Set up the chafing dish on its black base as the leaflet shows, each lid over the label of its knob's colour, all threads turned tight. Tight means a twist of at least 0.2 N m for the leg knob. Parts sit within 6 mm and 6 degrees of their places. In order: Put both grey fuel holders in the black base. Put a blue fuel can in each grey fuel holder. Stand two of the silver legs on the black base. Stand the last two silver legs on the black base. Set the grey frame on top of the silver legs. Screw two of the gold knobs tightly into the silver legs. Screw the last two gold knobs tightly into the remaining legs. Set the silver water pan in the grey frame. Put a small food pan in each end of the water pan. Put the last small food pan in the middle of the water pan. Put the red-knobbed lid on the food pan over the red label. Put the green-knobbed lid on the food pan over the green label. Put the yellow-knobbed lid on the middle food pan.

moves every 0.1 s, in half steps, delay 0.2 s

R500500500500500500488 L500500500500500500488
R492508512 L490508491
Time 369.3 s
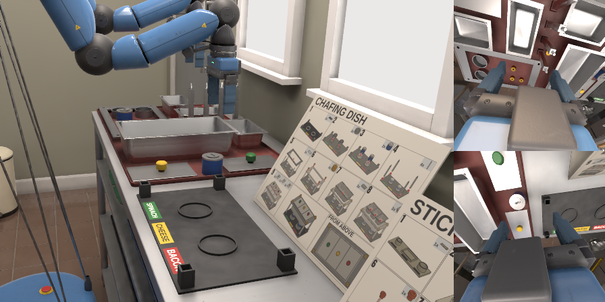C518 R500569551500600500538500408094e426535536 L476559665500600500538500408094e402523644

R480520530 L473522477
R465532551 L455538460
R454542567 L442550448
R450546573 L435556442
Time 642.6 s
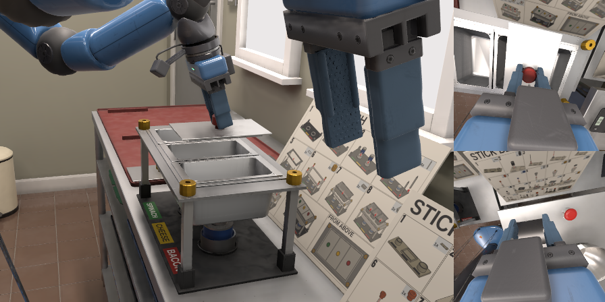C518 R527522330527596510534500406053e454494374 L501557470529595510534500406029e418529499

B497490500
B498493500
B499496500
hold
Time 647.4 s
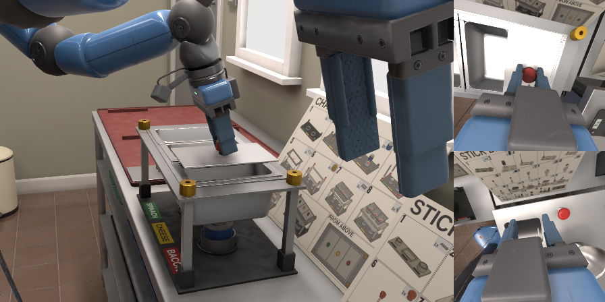C518 R527522324527596510534500406053e455494367 L504565457529595510533500406029e419528489

L500520496
L500518500
L498510501
hold
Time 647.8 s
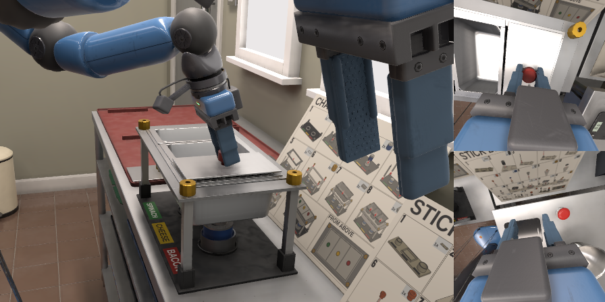C518 R527522323527596510534500406053e455494366 L505569454528595510533500406029e419525487

hold
L500500500
hold
L500500500500500500521
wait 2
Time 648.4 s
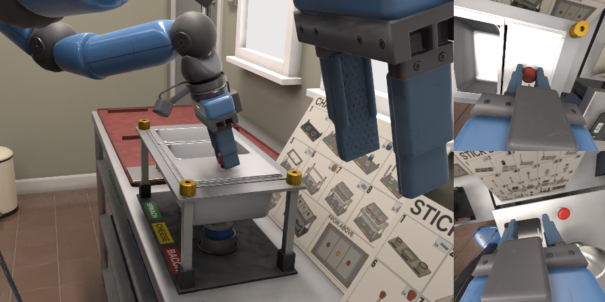C518 R527522323527596510534500406053e455494366 L505570454528595510533500406029e419526487

hold
hold
hold
R499498503499500498497 L498496501
R496498517497500493500 L498482501
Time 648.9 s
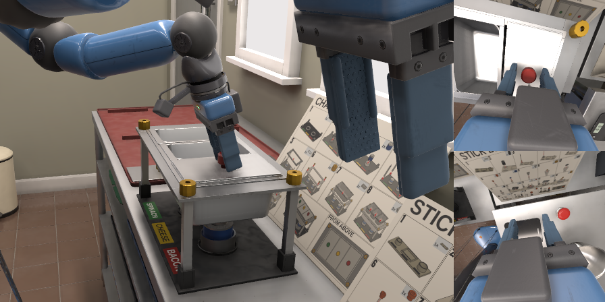C518 R527522323527596510534500406053e455494366 L505570454528595510533500406050e419526487

R492500534493500488500 L500466500
R490502543491500484500 L502460504
R489498548492500480500 L502466514502498499500
R488498550491498478500 L504474524501498497500
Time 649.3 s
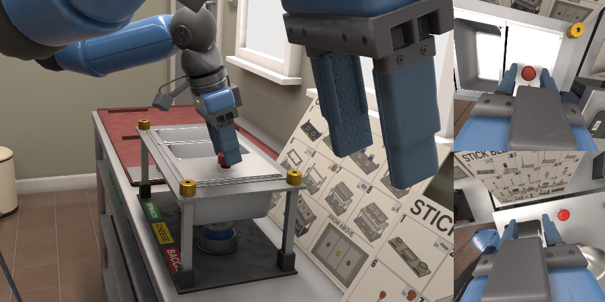C518 R526522327532594507534495406050e454504368 L505566454528595510533500406050e420525487

R489498552488498477500 L503478529500500496500
R487498557487498475500 L505480537503500497500
R482496577491498473500 L511488564502500495500
R477496596496498474500 L517494593501500493500
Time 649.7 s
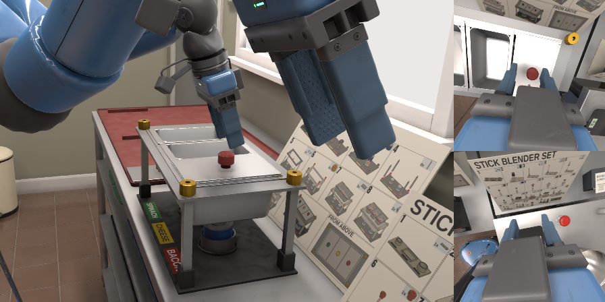C518 R524522338548588500533482407050e450524375 L506560459530595511534500406050e420526489

R473498607499496477500 L516500608503500492500
R471498607500496478500 L517500610503500492500
R471498607503496481500 L516500608503500492500
R473498607506496482500 L517498603503500492500
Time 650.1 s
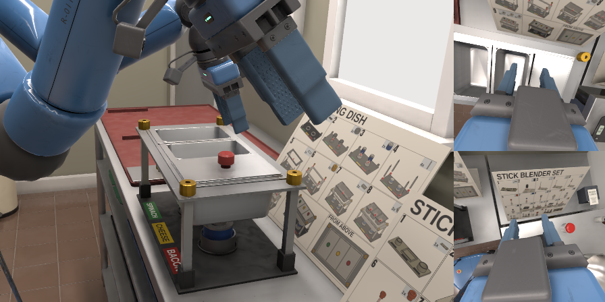C518 R519521357564577496529471409050e443541386 L509558476535593513534500406050e419533498

R472500605509496485500 L519498603504500494500
R472500605510494487500 L517498603504500494500
R471502607511494489500 L518498605503500492500
R471504607512494493500 L518498605503498492500
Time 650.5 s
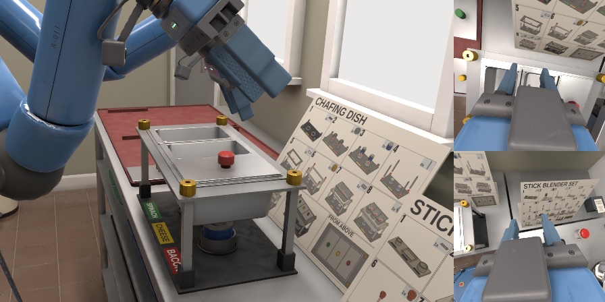C518 R513521380574568500527470408050e437553398 L513558500540591515533500406050e419539509

R471512607513496495500 L518498607501498493500
R470520605514496498500 L518498605501500493500
R469526604514494503500 L518498605503500492500
R468530602513496505500 L517498603503500492500
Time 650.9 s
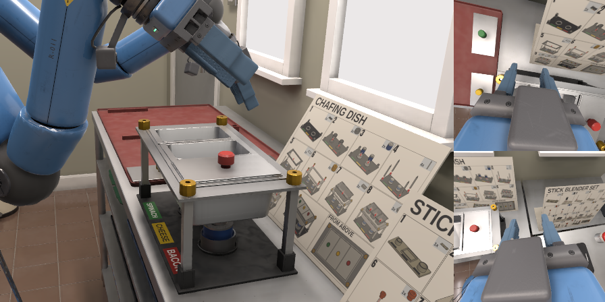C518 R506523404578562508528476407050e431560409 L517558524544588516534500406050e419541521

R468536600512496508500 L517498603503500492500
R468538600513496510500 L516498606503500492500
R468536600512498512500 L516498606503500492500
R468536600510498513500 L517500603503498492500
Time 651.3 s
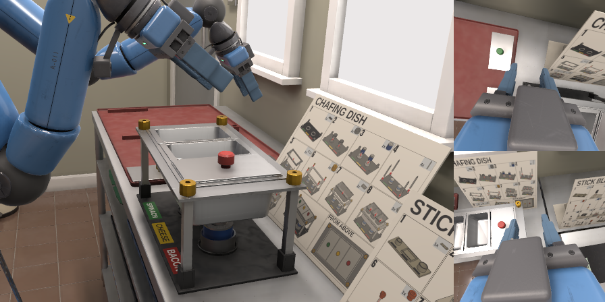C518 R498531429575564517532488406050e421567423 L521558550550585518534500406050e419541534

R468538600506498515500 L517508593503498492500
R467538598503498514500 L514520581503500492500
R467538598503498514500 L511538563503500492500
R467538598502498514500 L508558544503500492500
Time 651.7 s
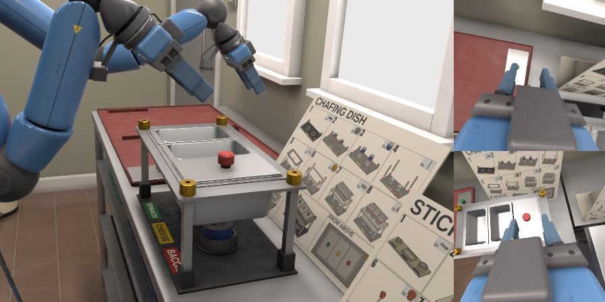C518 R492538449569569522533496406050e416568430 L524559569554582520534500406050e419539542

R466536596499498513500 L504580524502500490500
R466538596498498512500 L501594508502500490500
R466538596497500508500 L501600502503500492500
R469536597498500505500 L500600500503500492500
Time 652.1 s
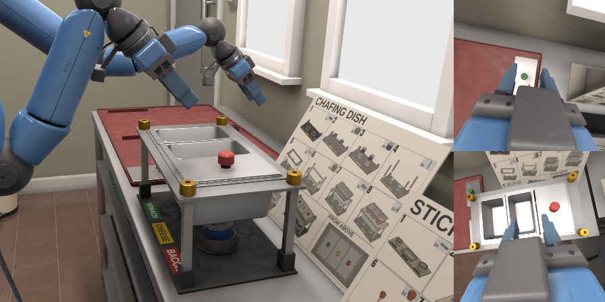C518 R484547473560577522534500406050e409569439 L526574580559577522534500406050e415543546

R469534597500498500500 L499596498501500493500
R469534597502498495500 L499584498502500495500
R471534597504500494500 L500562500
R471534598504500494500 L499542498
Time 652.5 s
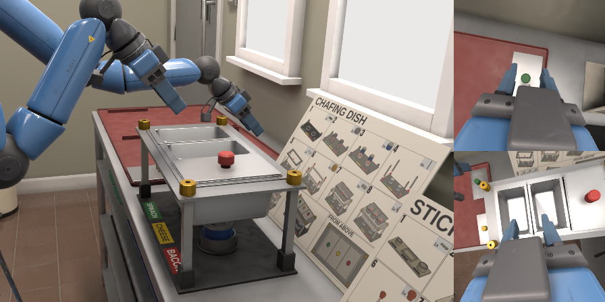C518 R477555495559578521535499406050e404569445 L527596580563574523534500406050e413545545

R471534598504498494500 L499520498
R471532592502498495500
R478524572502500495500
R484516550 L498498501
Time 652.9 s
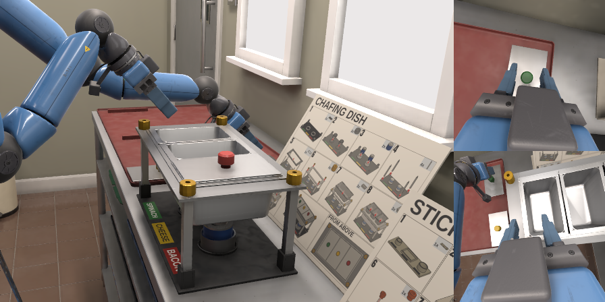C518 R471562514562575523534500406050e401569449 L527603580564573524534500406050e414544545

R493508525502498499500
R499502507
hold
hold
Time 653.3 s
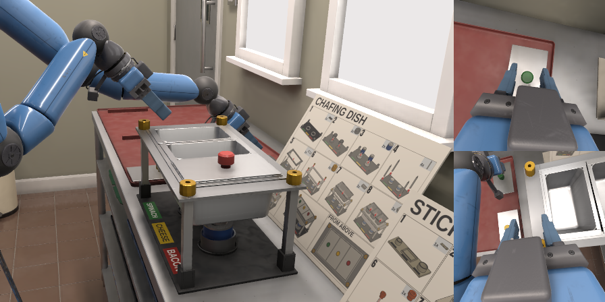C518 R467567526564573523535500406050e400568453 L526603580564573523534500406050e414545545

hold
L500502500
L500518500500498500500
L498532501
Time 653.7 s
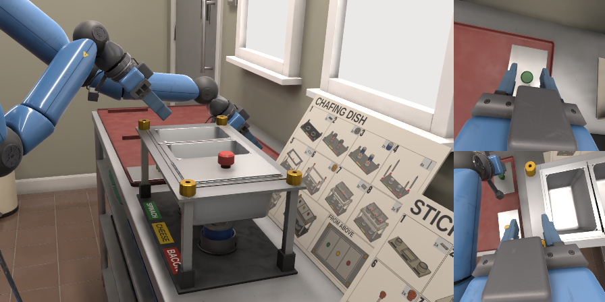C518 R467567526564573524535500406050e400568453 L526603580564573524534500406050e414545545

L498538501499498498500
L500532500
L500518500
hold
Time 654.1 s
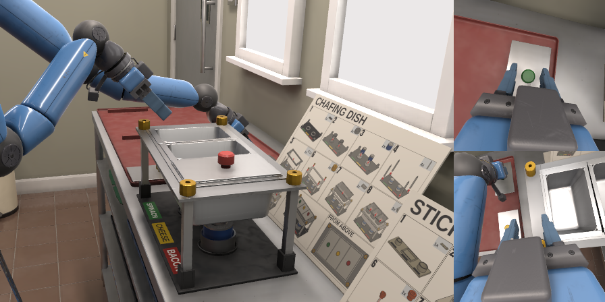C518 R467567526564573524535500406050e400568453 L526610581564573524535500406050e415542546

hold
L499498498500500500469
hold
hold
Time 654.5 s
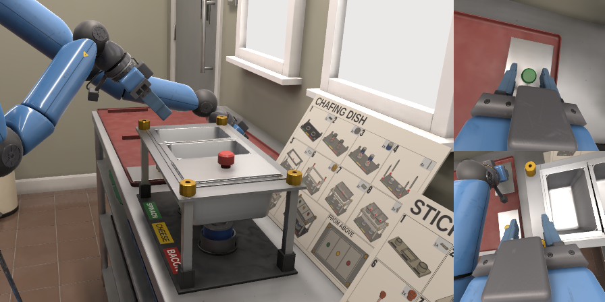C518 R467567526564573524535500406050e400568453 L526612580564573524536500407050e417541546

hold
hold
hold
hold
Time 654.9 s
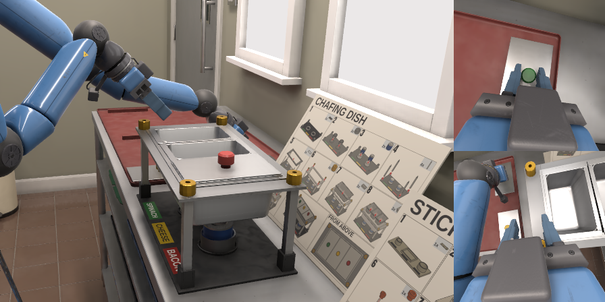C518 R467567526564573524535500406050e400568453 L526612580564573524536500407029e417541546

hold
L500496500
L500476500
L500456504
L495452519
R499498503 L493456540500500500500
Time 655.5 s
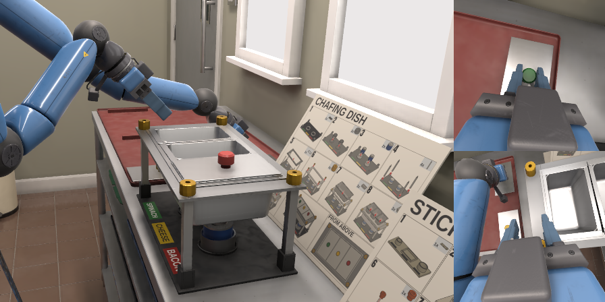C518 R467567526564573524535500406050e400568453 L526610580564573524536500407029e416542545

R497504523 L489466567
R495512545 L486472588
R493520568 L483476596
R489524584 L483476596
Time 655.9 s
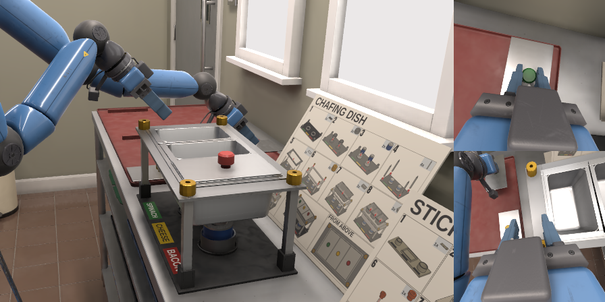C518 R467567529564573524535500406050e401567455 L525600592564573524536500407029e413543552

R488528587 L482476594
R491532582 L483476589
R493544566 L486478571
R493558546 L492484549
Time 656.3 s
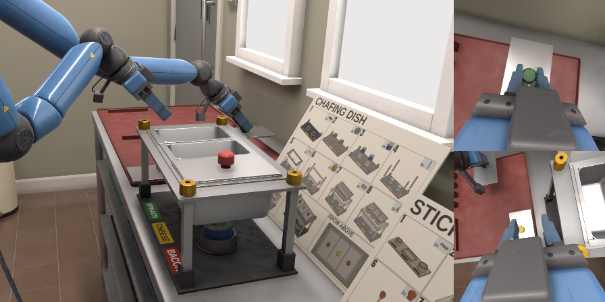C518 R465573547564573523535500406050e402562466 L521595613564573524535500407029e414535563

R495574526 L497492523
R498584512 L498496505
R498582501
R499570498
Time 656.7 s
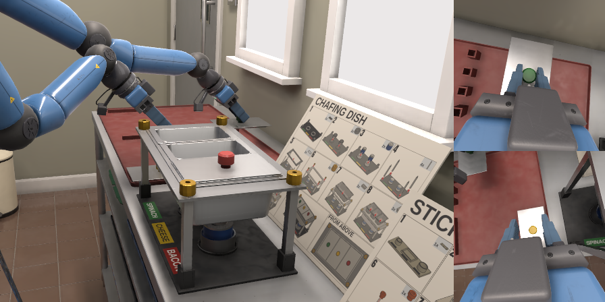C518 R464585556564573523535500406050e401561469 L519593622564573524535500407029e416531567

R499556498
R499540498 L500498500
R499520498
hold
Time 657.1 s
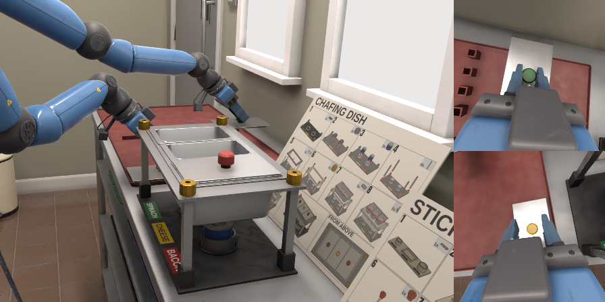C518 R464602556564573523535500406050e401562467 L519593622564573524536500407029e415531567

hold
hold
hold
R499518498500502500500
R501536497
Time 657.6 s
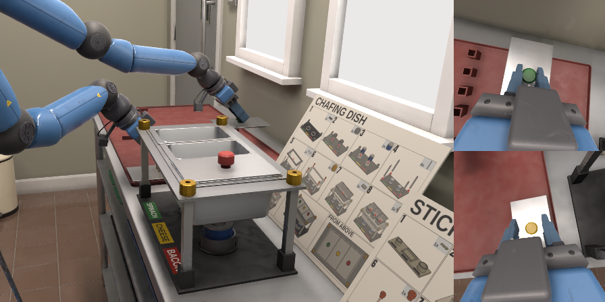C518 R464603556564573524535500406050e401562467 L519593622564573524536500407029e415531567

R500538500
R500532500
R499518498
hold
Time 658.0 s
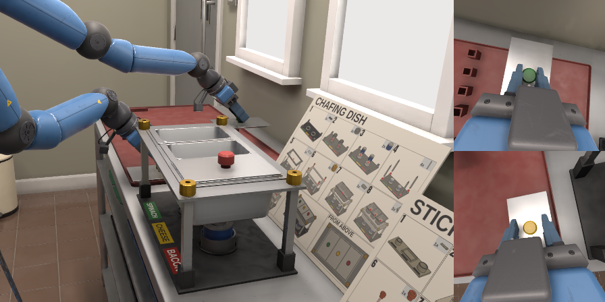C518 R465610556564573523534500406050e401562467 L519593622564573524536500407029e415531567

hold
R499500498500502500469
hold
hold
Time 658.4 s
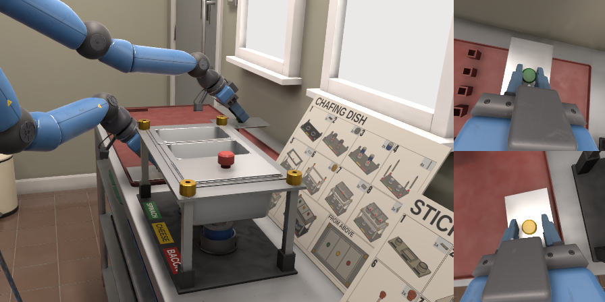C518 R465612556564573523534500406050e401562467 L519593622564573524536500407029e415531567

R498498501
hold
hold
R500494500
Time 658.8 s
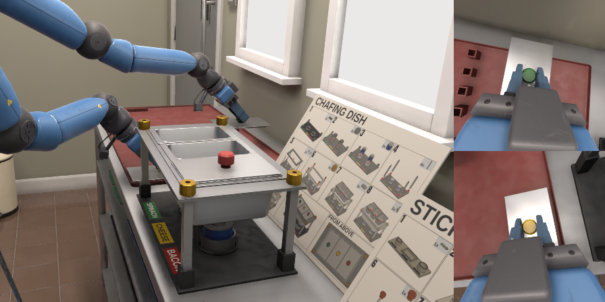C518 R464612556564573522533500406029e401562467 L519593622564573524536500407029e415531567

R500474500
R500452500
R499432498
R499418498
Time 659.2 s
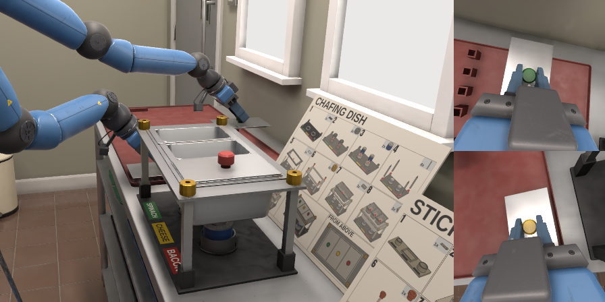C518 R464608556564573523533500406029e401562467 L519593622564573524536500407029e415531567

R500408500
R500400500
R499396498
R501396497 L500494500
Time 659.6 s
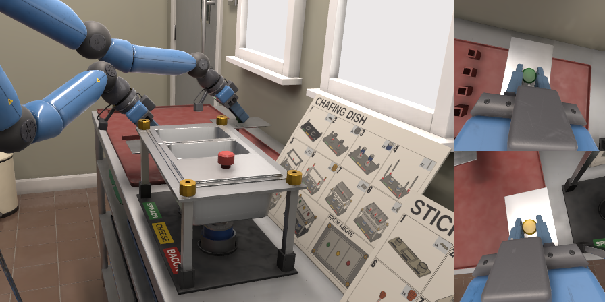C518 R464590556564573523533500406029e401562468 L519593622564573524536500407029e415531567

R504406490 L499470498
R509420475 L498444494
R518440456 L494428481
R525456440 L489426463
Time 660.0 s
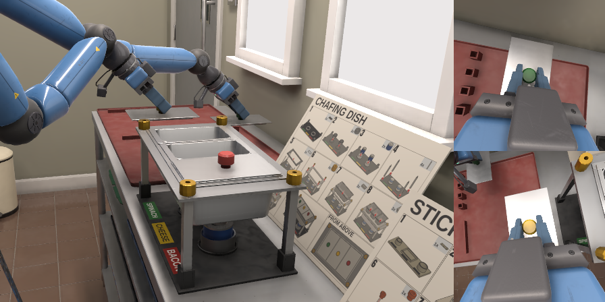C518 R465569554564574523533500406029e403559472 L519589622564573524536500407029e415532567

R533472422 L483438442
R537484411 L475454424
R539492406 L471468408500502500500
R538494404 L469476398
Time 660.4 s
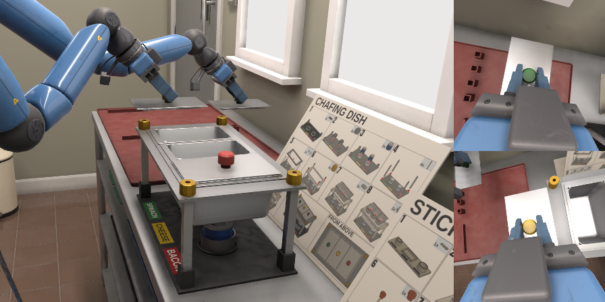C518 R471560540564573523534500406029e405561467 L516575612564573524536500407029e410541561

R540492403 L467482395
R540492403 L465482395
R539492406 L467480395
R539492406 L467480395500502500500
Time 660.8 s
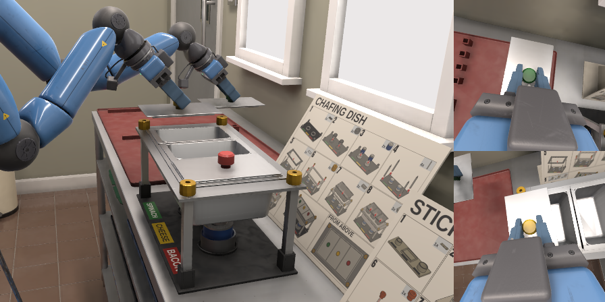C518 R480559518564573523534500406029e407566456 L509569590564573524535500406029e403553549

R540492403 L467482395
R540494403 L467482395
R540492403 L467482395
R538492404 L467482395
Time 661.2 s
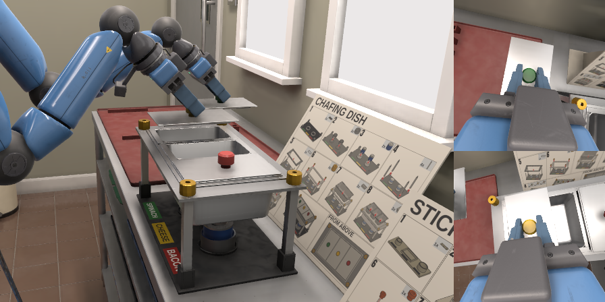C518 R490557495564573523534500406029e408569444 L501564564564573524534500406029e395561536

R539492406 L467480395
R537494411 L467480395500502500500
R530494427 L467482395
R521496450499502498500 L467480395
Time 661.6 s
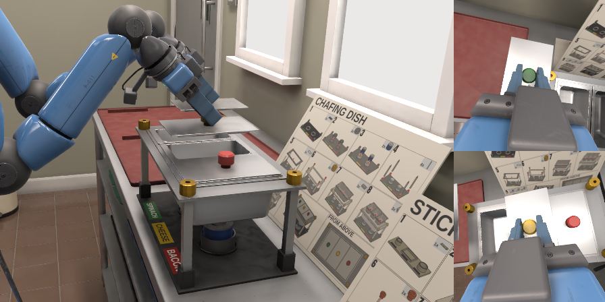C518 R499556474564573523534500406029e410569437 L493560541564573523534500406029e390564527

R510496476 L469482398
R501498493 L471486408
L481496439
L490510470
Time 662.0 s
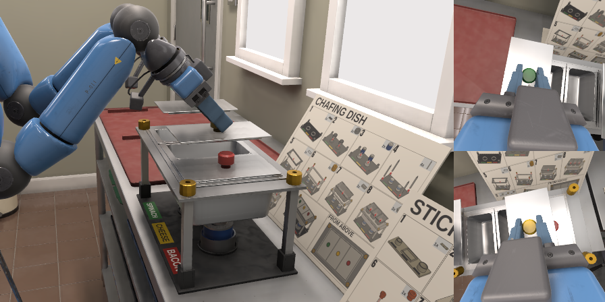C518 R502556467565573522533500406029e411569435 L486556520564573523534500406029e388564519

L497522488
L500526496
L500522500
L498514501500502500500
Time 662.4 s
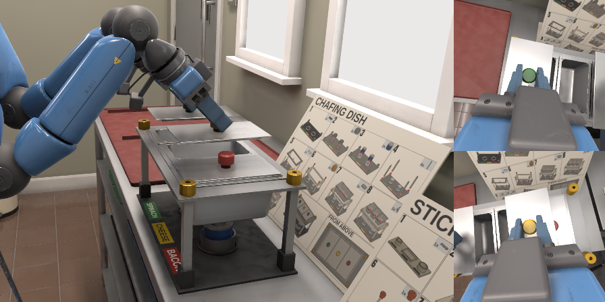C518 R502556467565573522533500406029e411569435 L485560515564573523534500406029e386565517

L498506501
hold
hold
L503500486
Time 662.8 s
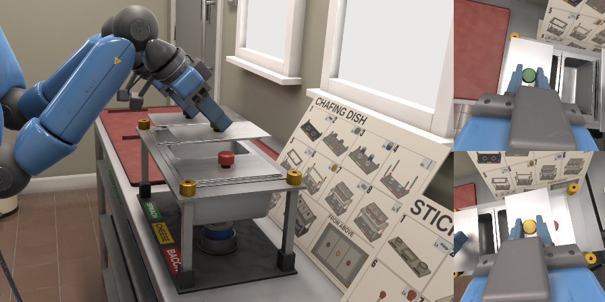C518 R502556467565573522533500406029e411569435 L485563515564573523533500406029e384566518

L505502474
L505504470499500498500
L505506470
L503512477
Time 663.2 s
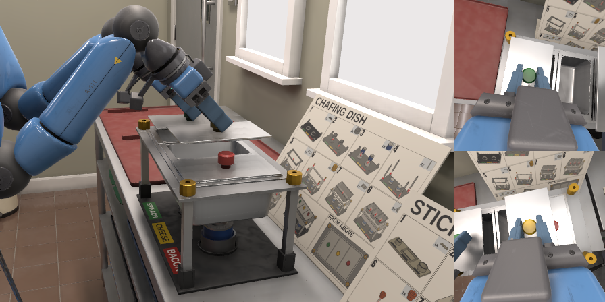C518 R502556467565573522533500406029e411569435 L486563511565573522533500406029e385566516

L503520486
L500522494
L499518498
L498510501
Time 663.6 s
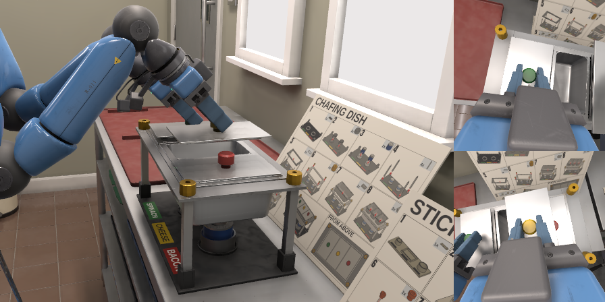C518 R502556467565573522533500406029e411569435 L487567507565573522533500406029e384566516

hold
hold
hold
L500502500500500500521
hold
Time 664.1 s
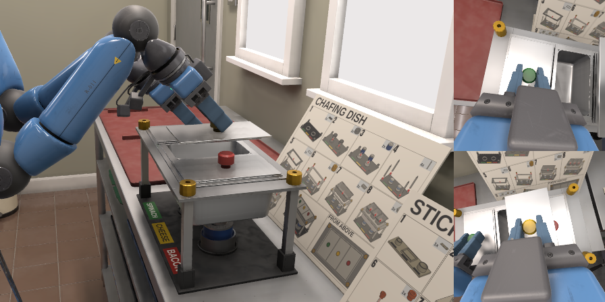C518 R502556467565573522533500406029e411569435 L487569507565573522533500406029e383566516

hold
hold
L500498500
hold
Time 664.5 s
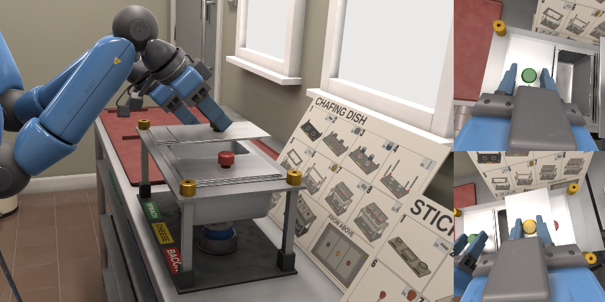C518 R502556467565573522533500406029e411569435 L487569507565573522533500406050e383566516

L498484501
L498460501
R496498510 L494444518
R487498531 L484444545
R478498557 L474462569
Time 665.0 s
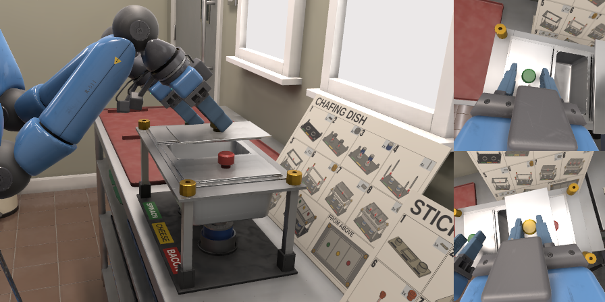C518 R502556468565573522533500406029e411569435 L487563508565573522533500406050e386565515

R470498579 L468490585
R469500582 L470514579
R472500568 L478526557
R482506544503498501500 L489524531
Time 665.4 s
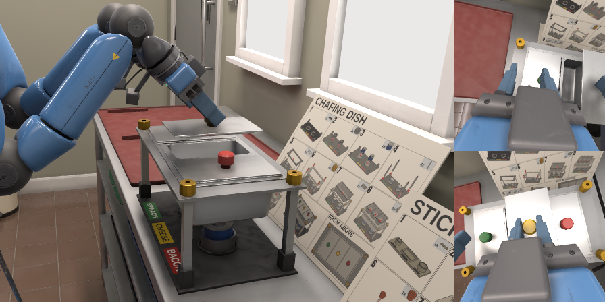C518 R497556481565573522533499405029e410569440 L481558523565573522533500406050e382567522

R491514519
R497522503 L499502498
R500524500
R498520501
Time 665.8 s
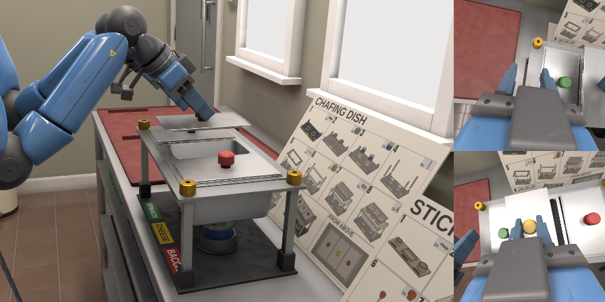C518 R494557489564573523533500406029e409569442 L479562530565573522533499406050e379569524

R498514501
hold
R500502500
hold
